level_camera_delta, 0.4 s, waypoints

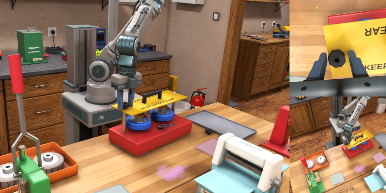R -46 419 1086, 0 100 0, 72 0 69, 41. Base. Camera 599, 2 33 94, 100 -7 0

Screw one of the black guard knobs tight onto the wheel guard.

R501500500500489500500 B500500500
